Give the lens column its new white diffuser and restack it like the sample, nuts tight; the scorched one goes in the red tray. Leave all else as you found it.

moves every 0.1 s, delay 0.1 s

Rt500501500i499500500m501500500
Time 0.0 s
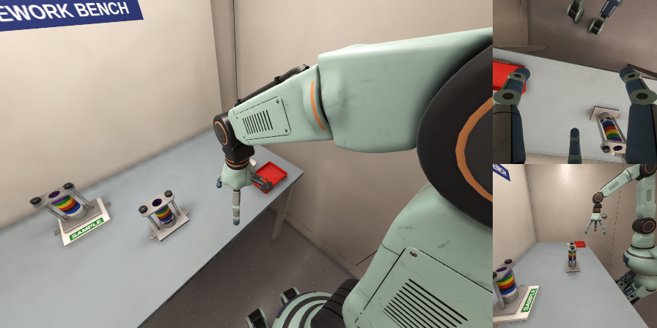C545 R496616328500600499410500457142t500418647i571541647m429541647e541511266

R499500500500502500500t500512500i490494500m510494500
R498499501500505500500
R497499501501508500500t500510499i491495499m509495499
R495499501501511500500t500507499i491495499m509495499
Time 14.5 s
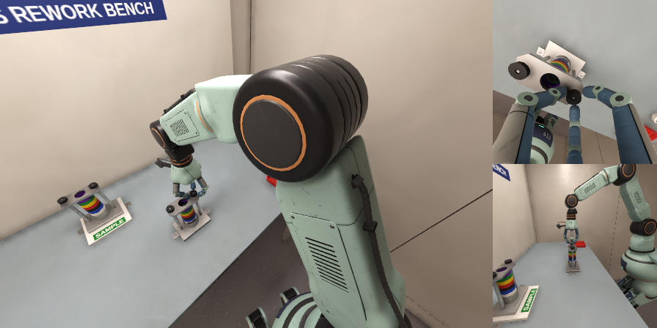C545 R456626340500600500579500562030t500477647i520511646m480511647e514524289

R500500500499560500500
R500500500499560500500
R500500500500551500500
R500500499500530500500
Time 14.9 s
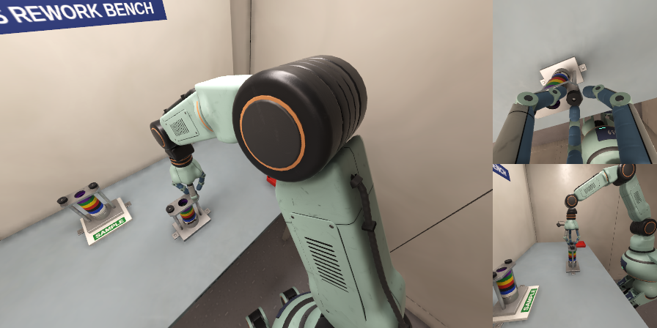C545 R456626340500600500595500468030t500477647i520511646m480511647e514524289

hold
R500500500
hold
Rt500506500i496498500m504498500
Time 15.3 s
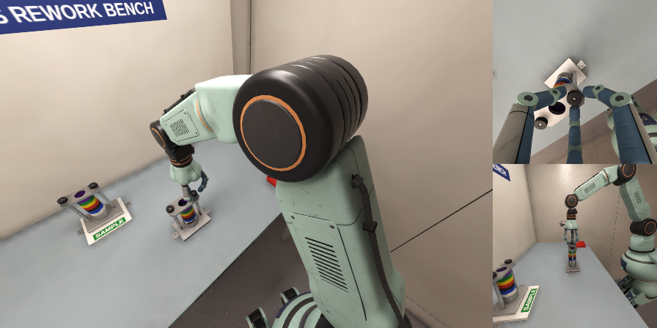C545 R456626340500600500588500452030t500477647i520511646m480511647e514524289

R499500500
R498501499500499500500t500506500i496498500m504498500
R499501499500498500500t500501500i496498500m501500500
R500500500500490500500t500502499i499500499m501499499
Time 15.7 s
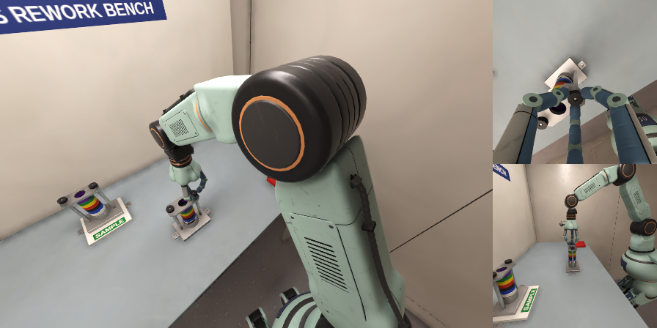C545 R456626340500600500589500454022t500482647i517510647m483510647e514524289

R500500500501469500500t500507497i493496497m507495497
R500500500501450500500t500511495i489493494m512493494
R500500500500442500500t500511495i488492493m514493493
R500500500500440500500t500512494i487491492m515493492
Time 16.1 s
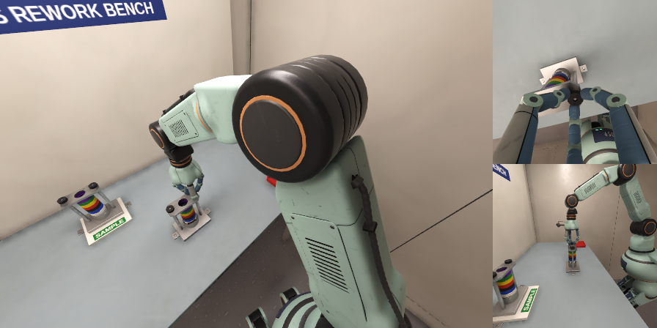C545 R456626340500600500599500516019t500483646i515509646m484509646e514524289

R500499500500441500500t500513494i486490492m516492492
R500499500501440499500m517492491
R500500501501441499500
R500499501500440500500
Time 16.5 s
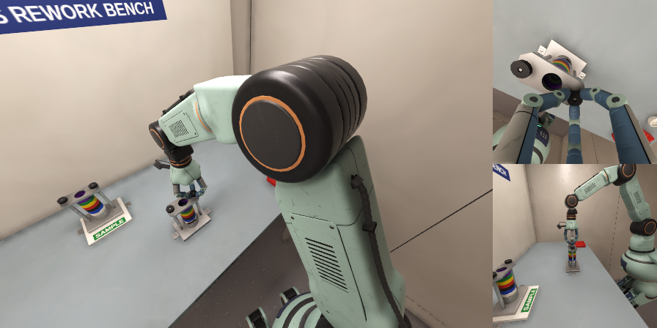C545 R456626340500600500549500587019t500483646i515509646m484509646e514524289

R500499501500440500500
R500500501500440500500
R500500501500440500500
R500499501501440500500
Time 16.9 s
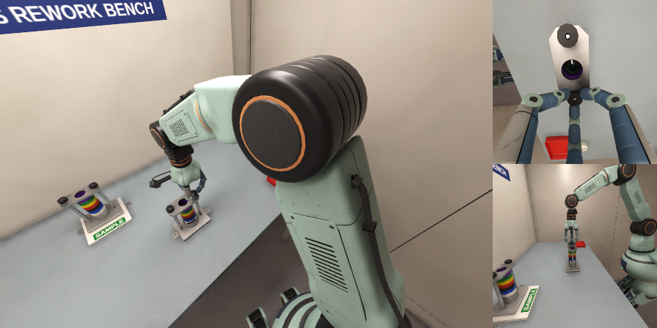C545 R456626340500600500463500593019t500483647i515509646m484508646e514524289

R499499501501440500500m517494492
R499500501501440499500
R499500501500440499500
R499499501500441500500
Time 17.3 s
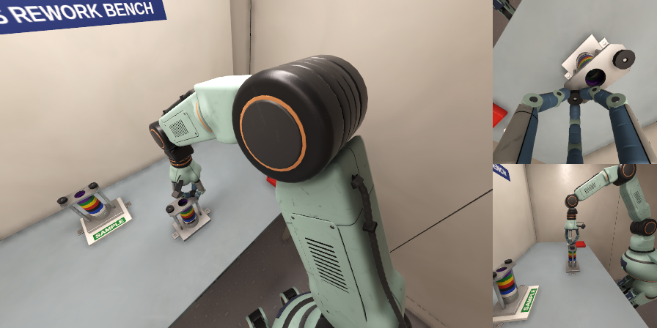C545 R456626340500600500404500529019t500483647i515508646m485509646e514524289

R499499501500441500500
R499500500501440500500
R499500500501439500500
R499499500500440500500
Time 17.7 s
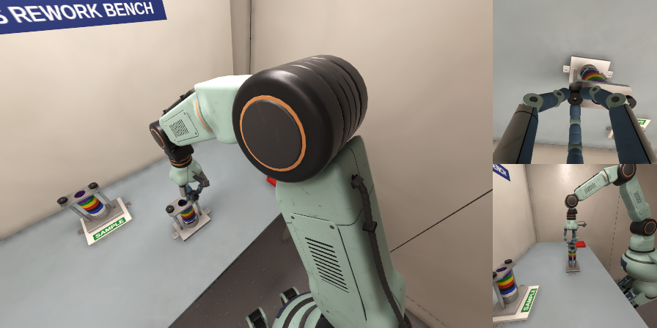C545 R456626340500600500412500453019t500483647i516508646m485509646e514524288

R499500500500441500500i485491491m515492492
R499500500501441500500
R499499500501441500500
R499500500501440499500
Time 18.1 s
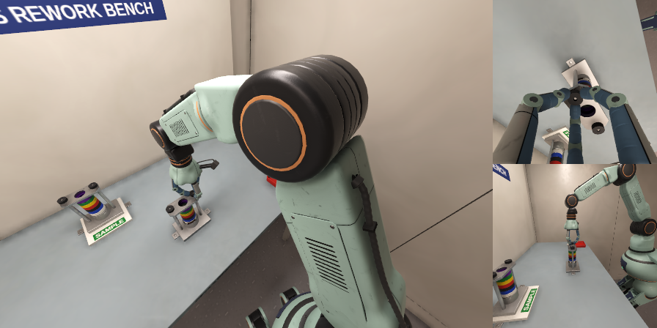C545 R456626340500600500493500400019t500483647i516508646m485509646e514524288

R500500500500440499500
R500499500500448500500
R500500500500470500500
R500500500500490500500
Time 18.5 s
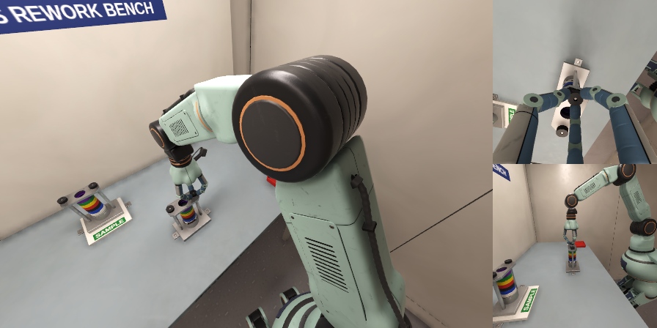C545 R456626340500600500557500418019t500484646i516509646m485509646e514524289

hold
hold
R500500500500502500500t500508496i490493495m510495495
R500500500500506500500t500502499i498498499m502499499
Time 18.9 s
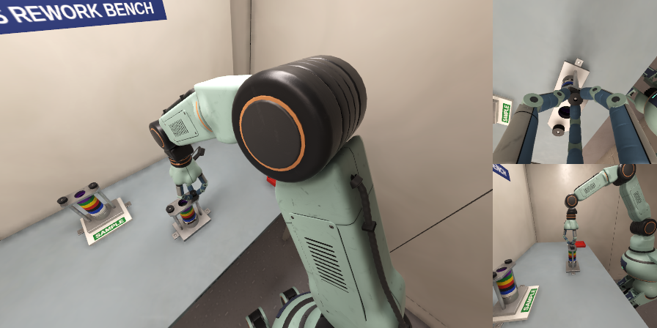C545 R456626340500600500560500420019t500484646i516509646m485509646e514524289

R500500500500526500500t500498500i501501500m499501500
R500500500500548500500t500497500i503502500m497501500
R500500500500557501500t500496500i503503500m496501500
R500500500500559501500i502502500
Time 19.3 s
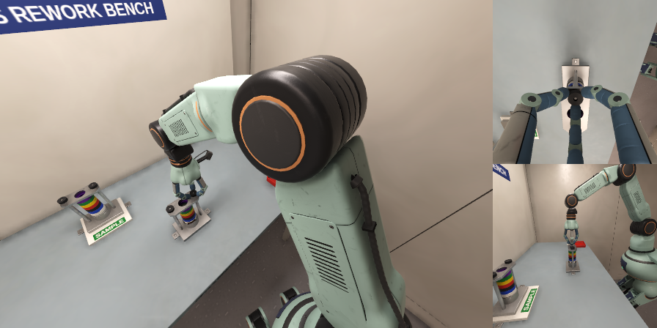C545 R456626340500600500514500401025t500481647i519510646m483511646e514524289

R500500500499559500500t500497500i500501500m499501500
R500500500499561500500m499500500
R500500500500559500500i500501500
R500500500500559500500i501500500
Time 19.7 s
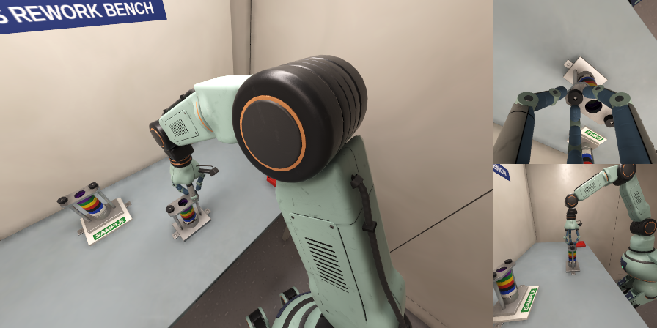C545 R456626340500600500424500435029t500477647i519511646m480511646e514524288

R500500500500560501500
R500500500499560501500
R500500500499559500500
R500500500500559500500
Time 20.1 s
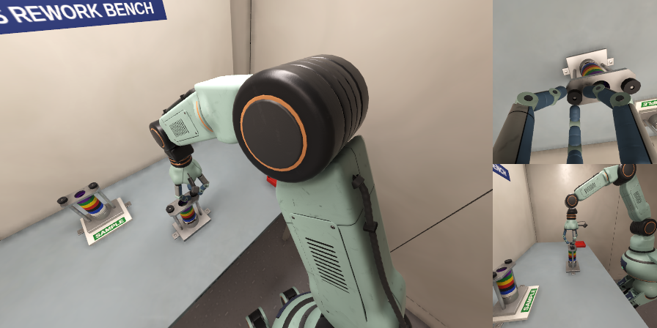C545 R456626340500600500400500508030t500477647i520511646m480511646e514524288

R500500500500560500500
R500500500500560501500
R500500500500559501500
R500500500499558501500
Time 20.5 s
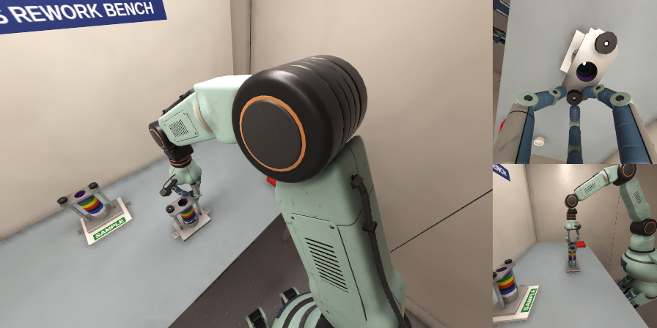C545 R456626340500600500444500583030t500477647i520511646m480511646e514524288

R500500500499560501500
R500500500500560500500
R500500500500559500500
R500500500500560501500
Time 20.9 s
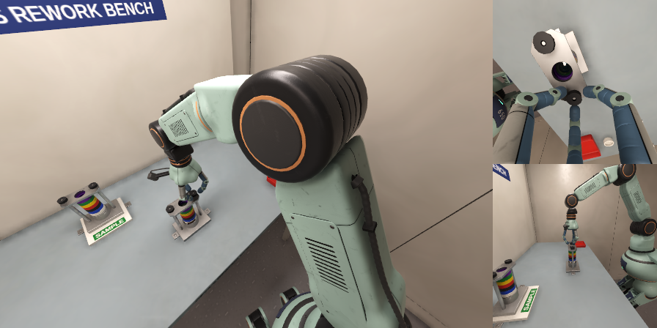C545 R455626340500600500529500596030t500477647i520511646m480511646e514524288

R500500500500561501500
R500500500499560500500
R500500500499560500500
R500500500500560500500
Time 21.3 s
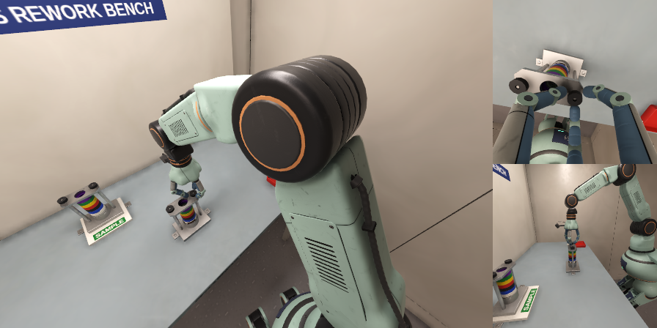C545 R455626340500600500593500537030t500477647i520511646m480511646e514524289

R500500500500560501500
R500500500500556501500
R500500500500535500500
R500500500500512500500
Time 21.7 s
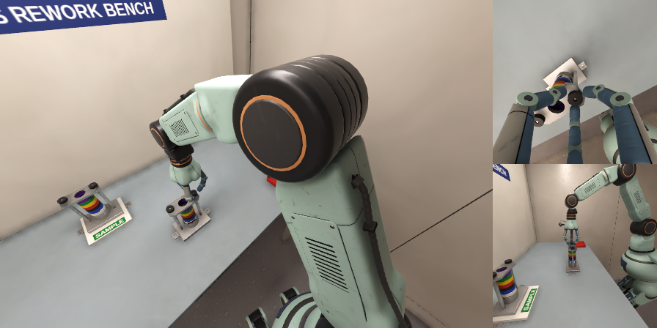C545 R456626340500600500589500454030t500477647i520511646m480511646e514524288

hold
hold
Rt500505500i496498500m504498500
R500500499500499500500
R500500499500498500500t500505500i496498500m504498500
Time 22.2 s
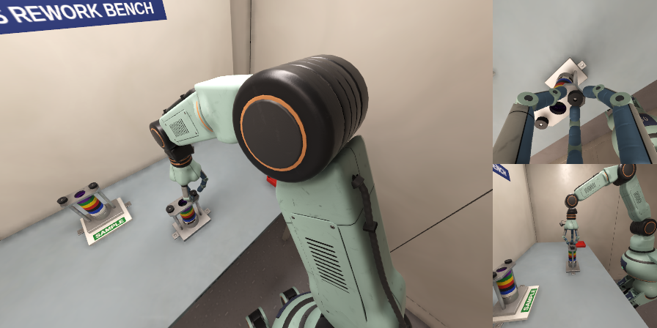C545 R456626340500600500588500452026t500480647i519510646m482511647e514524288

R500500500500494500500t500505500i496498500m504498500
R500500500500474499500t500501500i500501500m502499500
R500500500500452499500t500505498i494496497m506496497
R500500500500443500500t500510495i488492494m513493493
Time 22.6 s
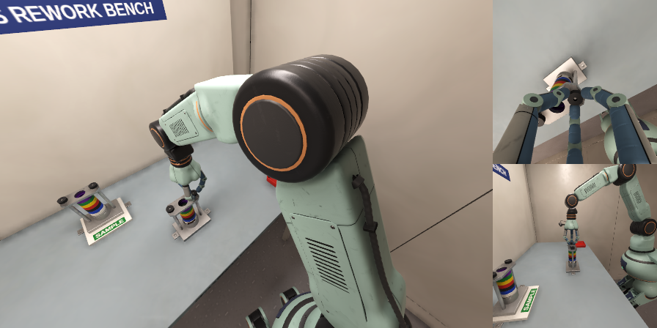C545 R456626340500600500595500469022t500482647i517510647m483509647e514524288

R500500500500441500500t500513493i484489491m517491490
R500500500501440500500
R500500500501440500500
R500500501500440500500m517492491
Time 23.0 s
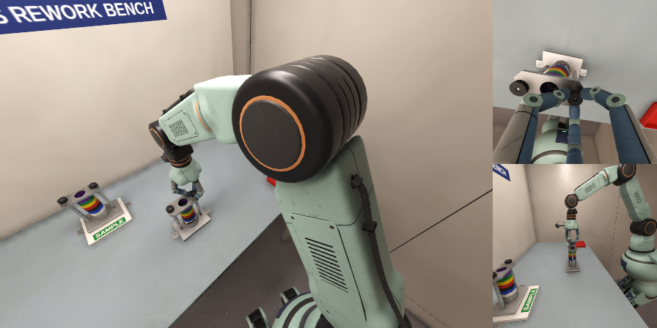C545 R456626339500600500578500562019t500483646i515509646m484508646e514524288

R500500501500440499500
R500499501500441499500
R500499500500441500500
R500500500500441500500
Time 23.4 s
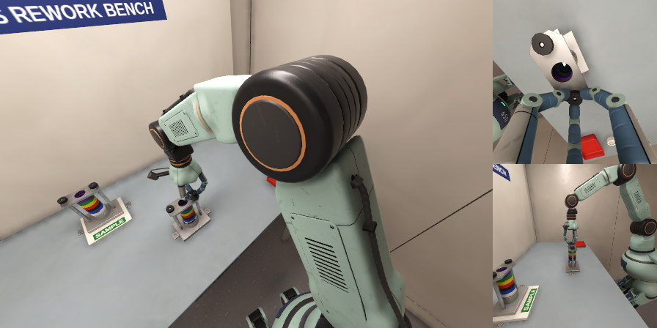C545 R456626340500600500511500599019t500483646i515509646m484508646e514524289

R499500501501441500500
R499500501501441500500
R499499500500440500500
R499499500500440499500
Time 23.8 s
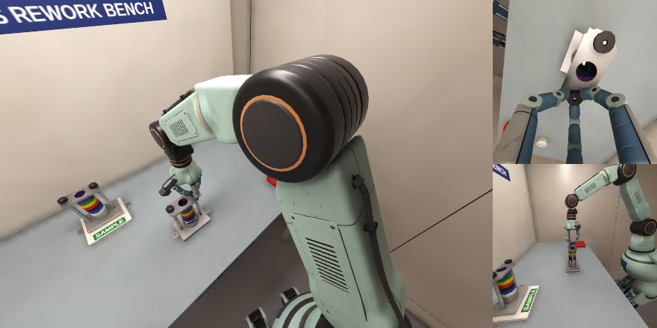C545 R456626340500600500430500571019t500483646i515508646m485508646e514524288

R499500500501441499500
R499500500501441500500
R499499500500440500500
R499499500500440500500
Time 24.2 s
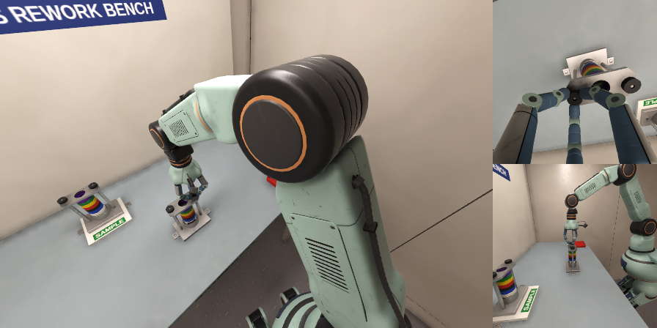C545 R456626340500600500402500478019t500483646i515508646m485508646e514524288

R499500500500440500500
R500500500501440500500
R500500500501441500500
R499499500501441499500
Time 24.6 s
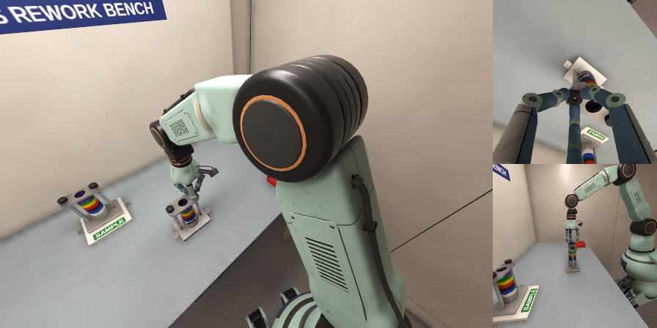C545 R456626340500600500457500410019t500483646i516508646m485508646e514524288

R499499500501441499500
R500500500500441500500
R500500500500444500500
R500500500500465500500
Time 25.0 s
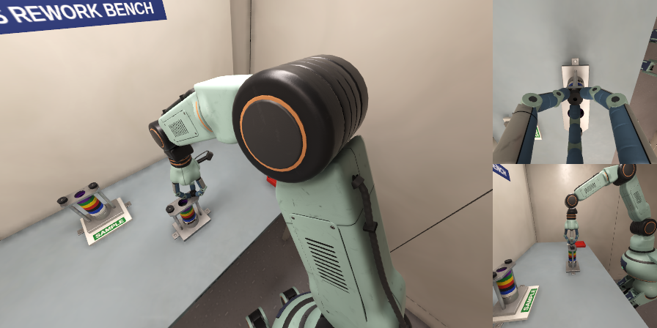C545 R456626340500600500542500409019t500483646i516508646m485509646e514524288

R500500500500487500500
hold
hold
R500500500500502500500t500510496i489493494m512494494
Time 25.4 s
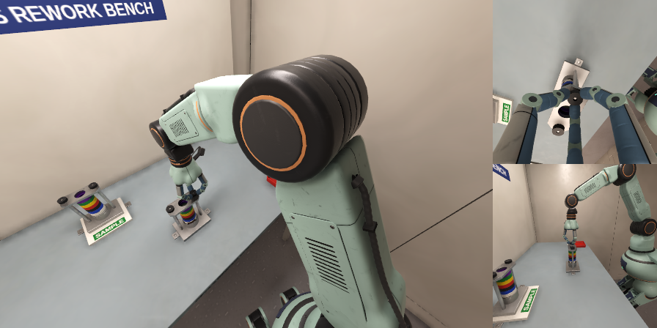C545 R456626340500600500560500420019t500483646i516508646m485509646e514524288

R500500500500506500500t500503499i496498498m504498498
R500500500500526500500t500499500i501501500m499500500
R500500500500548500500t500497500i502502500m497501500
R500500500500558500500t500496500i503502500m497501500
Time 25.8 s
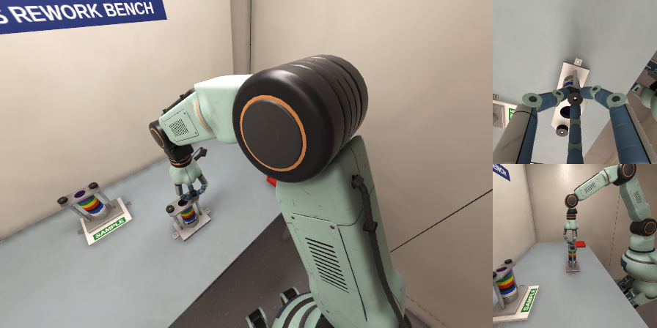C545 R456626340500600500536500407022t500481647i518509646m484510646e514524288

R500500500500559501500
R500500500500559501500i501501500m498501500
R500500500499560500500t500499500
R500500500499560500500t500499500i500501500
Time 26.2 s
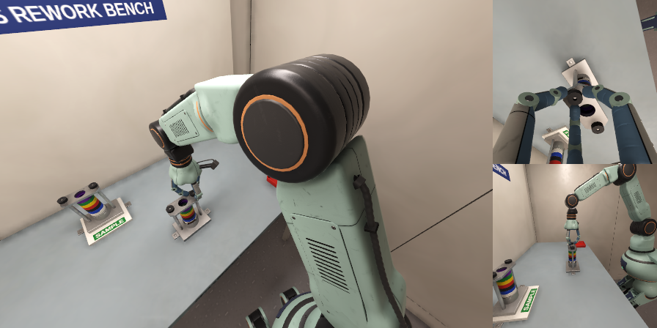C545 R456626340500600500460500408028t500478647i520510646m482511646e514524288

R500500500500560500500m499501500
R500500500500560501500
R500500500500560501500
R500500500499560500500
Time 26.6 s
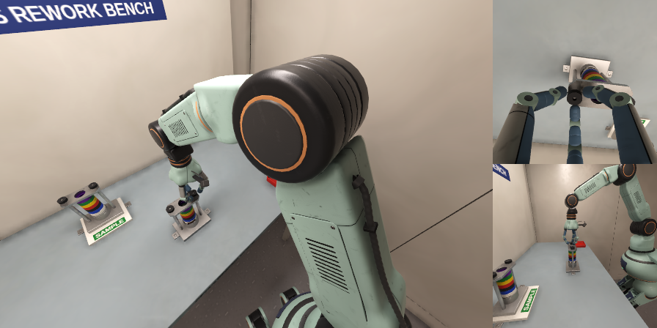C545 R456626340500600500404500474029t500477647i520511646m480512646e514524288

R500500500499559500500
R500500501500559501500
R500500500500560501500
R500500500499560500500
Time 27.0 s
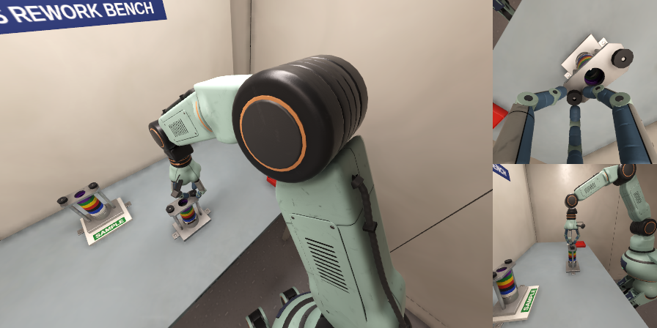C545 R456626340500600500426500568030t500477647i520511646m480512646e514524288

R500500500499560500500
R500500500500559501500
R500500500500559501500
R500500500500560500500
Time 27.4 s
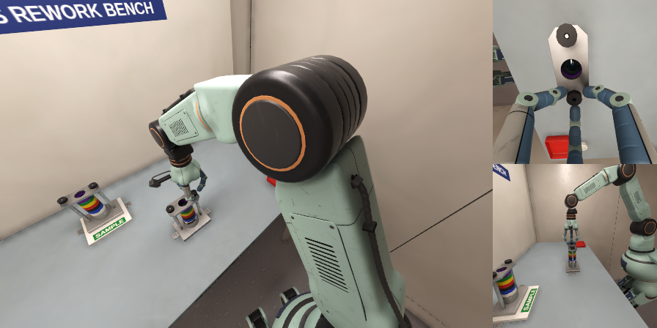C545 R456626340500600500496500600030t500477647i520511646m480512646e514524288

R500500500500560500500
R500500500500560501500
R500500500500560501500
R500500500499560500500
